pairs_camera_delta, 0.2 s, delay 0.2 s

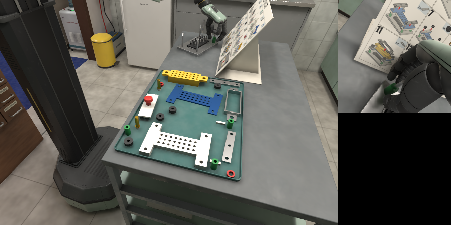R 246 -411 1111, -1 75 66, 86 33 -37, 29, tips 20 32 149, 31 80 150, 8 80 150, -13 49 80. Camera 1370, 1 -74 -68

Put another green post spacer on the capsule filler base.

position x=-1 y=-23 z=-22 thumb thumb_x=+0 thumb_y=+0 thumb_z=+0 index index_x=+0 index_y=+0 index_z=+0 middle middle_x=+0 middle_y=+0 middle_z=+0 ring ring_x=+0 ring_y=-1 ring_z=-1
